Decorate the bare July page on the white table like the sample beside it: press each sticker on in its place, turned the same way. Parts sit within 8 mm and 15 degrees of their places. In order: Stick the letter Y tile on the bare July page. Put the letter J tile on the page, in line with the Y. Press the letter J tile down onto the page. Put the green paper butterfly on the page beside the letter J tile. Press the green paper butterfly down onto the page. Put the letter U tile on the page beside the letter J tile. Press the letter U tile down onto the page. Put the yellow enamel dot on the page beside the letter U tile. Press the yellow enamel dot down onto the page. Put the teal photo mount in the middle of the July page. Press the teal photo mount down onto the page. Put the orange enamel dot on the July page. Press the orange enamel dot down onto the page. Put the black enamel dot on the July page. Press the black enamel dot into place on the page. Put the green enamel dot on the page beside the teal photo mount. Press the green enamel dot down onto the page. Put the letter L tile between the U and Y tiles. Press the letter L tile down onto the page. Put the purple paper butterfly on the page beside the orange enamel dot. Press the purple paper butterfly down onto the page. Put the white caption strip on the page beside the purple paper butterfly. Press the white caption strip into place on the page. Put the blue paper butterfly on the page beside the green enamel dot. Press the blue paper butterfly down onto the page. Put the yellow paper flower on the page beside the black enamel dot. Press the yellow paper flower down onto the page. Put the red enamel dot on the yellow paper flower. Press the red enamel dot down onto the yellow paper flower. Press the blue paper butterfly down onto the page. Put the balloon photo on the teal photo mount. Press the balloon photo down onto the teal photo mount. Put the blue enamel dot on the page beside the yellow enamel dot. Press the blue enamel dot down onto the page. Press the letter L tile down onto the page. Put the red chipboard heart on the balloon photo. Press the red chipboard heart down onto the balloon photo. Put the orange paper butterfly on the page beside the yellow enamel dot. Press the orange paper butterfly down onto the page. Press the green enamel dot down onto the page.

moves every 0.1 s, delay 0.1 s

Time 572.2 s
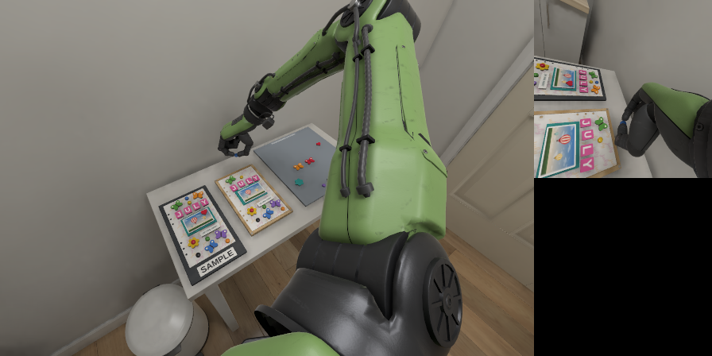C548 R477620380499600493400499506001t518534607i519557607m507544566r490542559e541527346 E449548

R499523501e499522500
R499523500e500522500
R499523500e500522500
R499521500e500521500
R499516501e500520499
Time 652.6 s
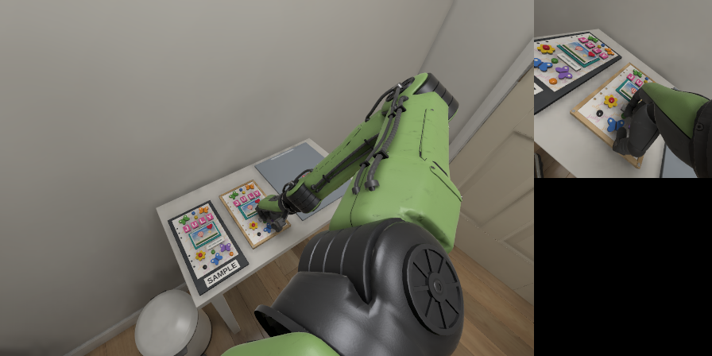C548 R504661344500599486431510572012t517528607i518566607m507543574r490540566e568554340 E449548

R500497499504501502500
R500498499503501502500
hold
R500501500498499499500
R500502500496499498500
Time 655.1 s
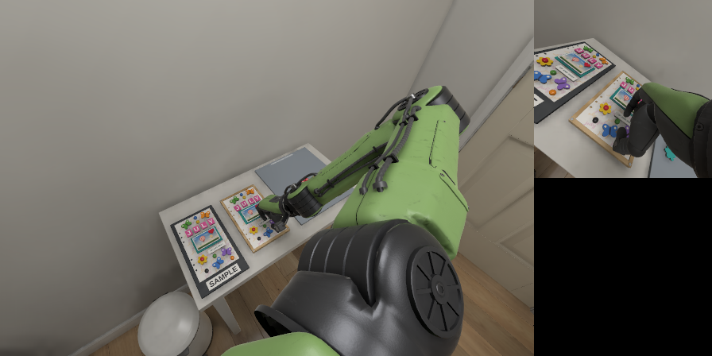C548 R503659344498600491433505574012t517528607i518566608m507543574r490540566e573558336 E449548

R504501494501499498500t500492500i499508500
R509503488502499496500t499491501i499510500
R510504488502499497500t499491501i499508500
R508504492501499498500t500498500i500502500
R505502496t499493505i499508507
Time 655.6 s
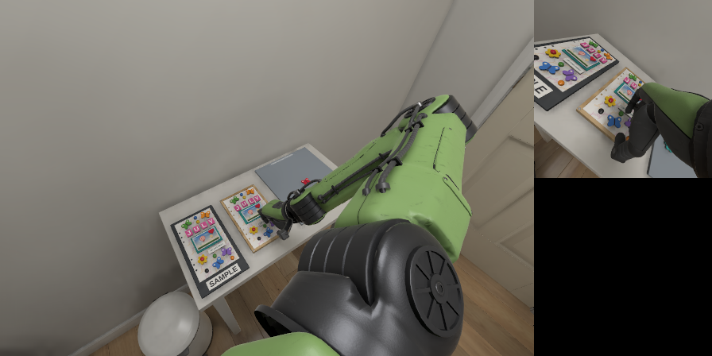C548 R507661339503600494432507573027t516518607i516576608m507543574r490540566e577561333 E449548

Rt499489512i499515517
Rt500484516i499512515
Rt500490511
Rt502495504i500502502
Rt501499501
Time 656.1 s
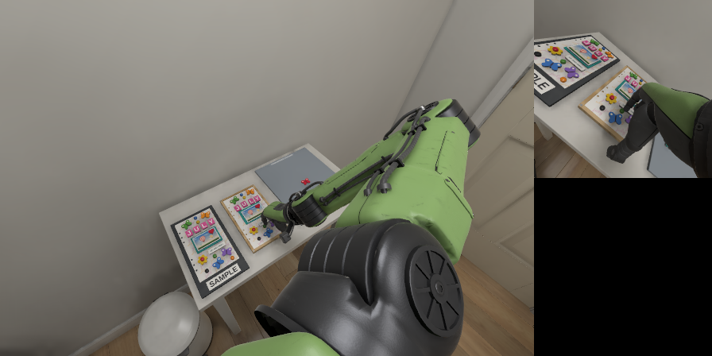C548 R508662339503600493432507573050t516502624i515591625m507543574r490540566e577562332 E449548

hold
Rt498499500
hold
hold
R500502499499500501500
R499504499498500502500
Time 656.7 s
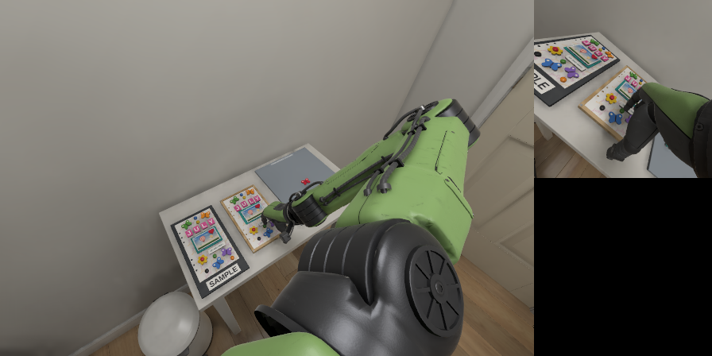C548 R508662339503600493432507573052t515501625i515592626m507543574r490540566e577561333 E449548

R499504499499499502500
R500503500500499502500
R501502500
R501502500499499501500
R500501500
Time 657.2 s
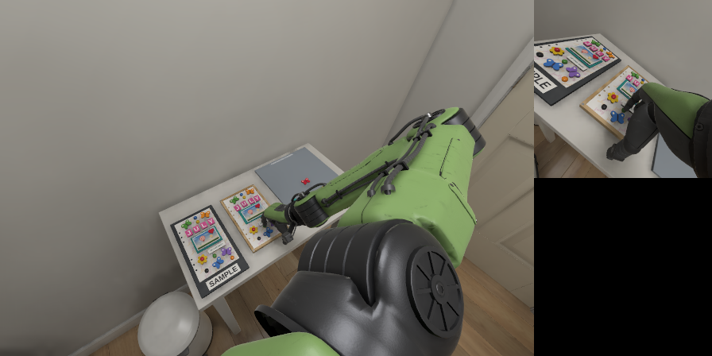C548 R508663339500600492431506572052t515501625i515593626m507543574r490540566e580564330 E449548

Ri500499500
hold
hold
R501499499
R500498499500501499500i500498500
R500500500500500500500
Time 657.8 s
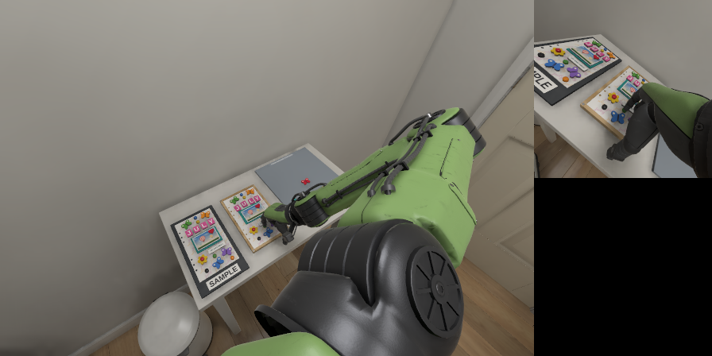C548 R508663339500600491431506572052t515501625i515593625m507543574r490540566e580564330 E449548

R500502500i500499500
R501502500i501501500
hold
R501502501500500500500
Ri501501500
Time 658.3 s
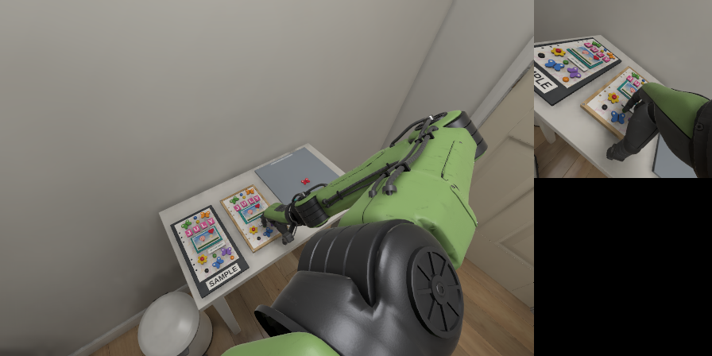C548 R507663339499600492431505572051t515501625i515591625m507543574r490540566e581565329 E449548

R501501500i501502500
hold
R501499500499500498500i501502500
R501497499499501498500i501503500
Ri500501500
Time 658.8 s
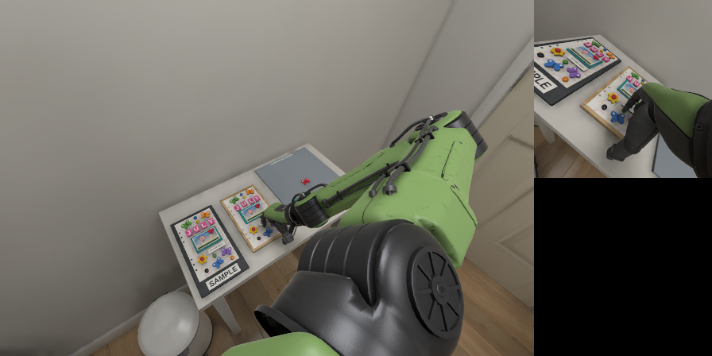C548 R508663339500600492431506572052t515501625i516593625m507543574r490540566e580564330 E449548

hold
R500501500i499499500
R500503501500499501500
hold
Ri500499500
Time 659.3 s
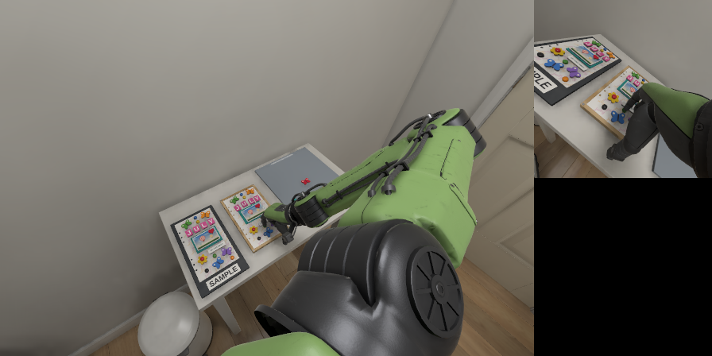C548 R508663339499600492431505572052t515501625i515593625m507543574r490540566e580565329 E449548

R500498499500500499500
R500497499500501498500
hold
hold
R500501500500500501500
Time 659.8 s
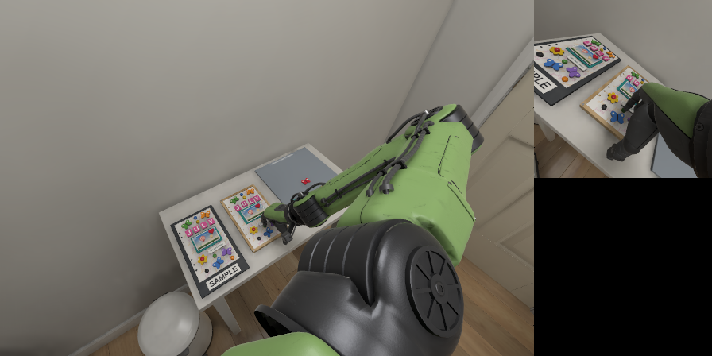C548 R508663339501600492432507573052t515501625i515592625m507543574r490540566e579563331 E449548

R500503500500499502500
hold
hold
R500499500
R500497500500501498500
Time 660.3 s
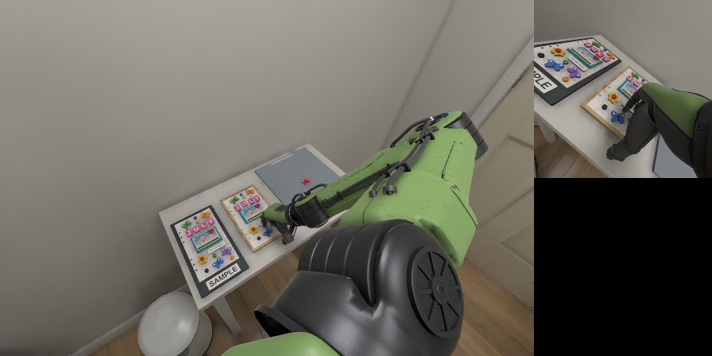C548 R507663339499600492431505572052t515501625i515592625m507543574r490540566e581565329 E449548

hold
hold
R500502500499499500500
R500503500499499501500
R500502500
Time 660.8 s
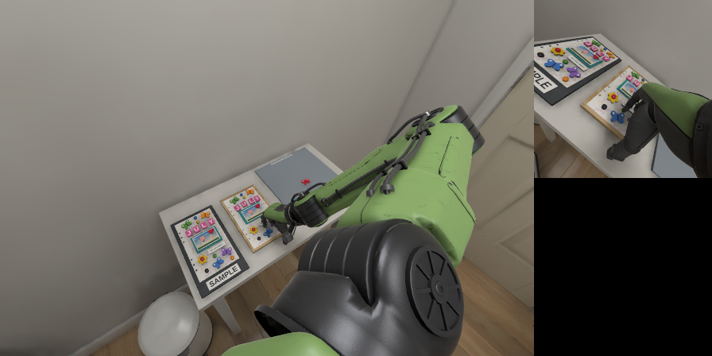C548 R508663339500600491431506572052t515501625i514592625m507543574r490540566e579564330 E449548

hold
R500500500
R500498500500501499500
R500497500500501498500
R500496499501501498500
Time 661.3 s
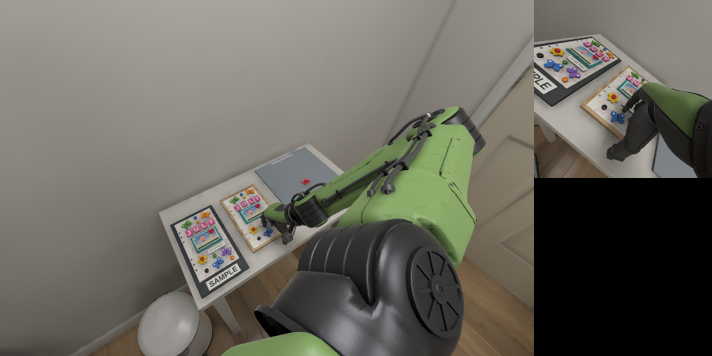C548 R508663339500600492432506573052t515501625i515592625m507543574r490540566e580564330 E449548

R499497499
hold
hold
hold
R498501496499498502500
R495502491498495504500
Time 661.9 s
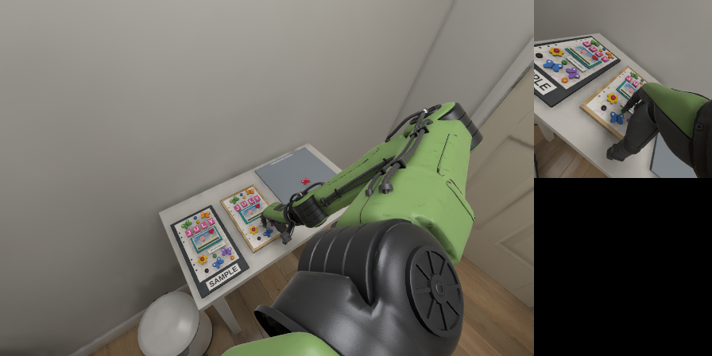C548 R507662338501600492432506573052t515501625i515592625m507543574r490540566e579563331 E449548

R496504493499495505500
R499506497501497505500
R500506499501498504500
R500505499502499503500
R500504500
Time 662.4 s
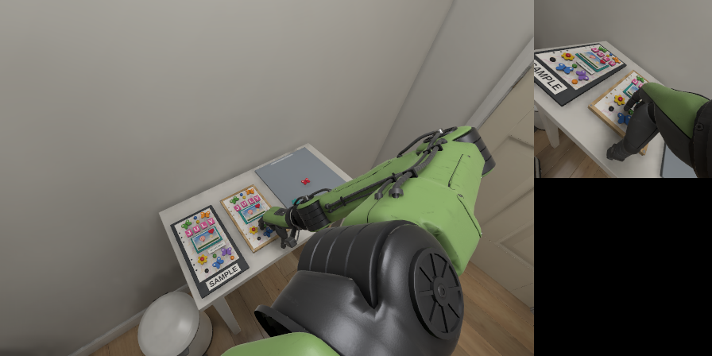C548 R506664336494599492427502568052t515501625i515592625m507543574r490540566e584570324 E449548

R501502500501501500500
R501500501
R500499501499500500500
hold
hold
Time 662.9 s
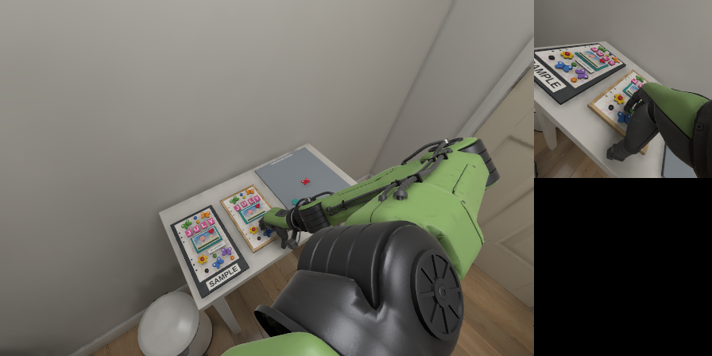C548 R506665336493599492427500568052t515501625i515592625m507543574r490540566e586572322 E449548

hold
hold
R501500500
hold
R500500501
hold
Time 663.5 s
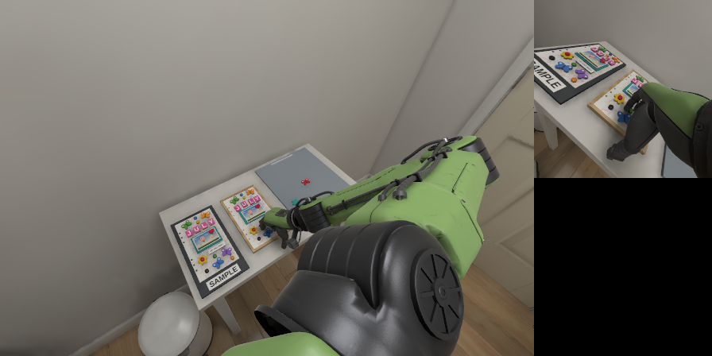C548 R506666336493599492427500569052t515501625i515592625m507543574r490540566e586572322 E449548

hold
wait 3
R500500500499500499500
hold
R500500500500500500500
hold
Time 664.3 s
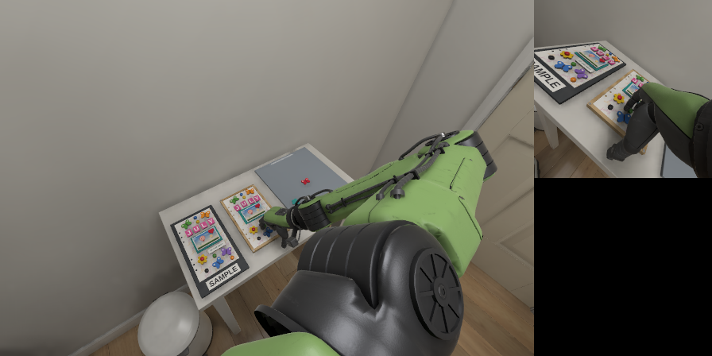C548 R506665337494599492427501568052t515501625i515592625m507543574r490540566e585570323 E449548

hold
hold
hold
hold
hold
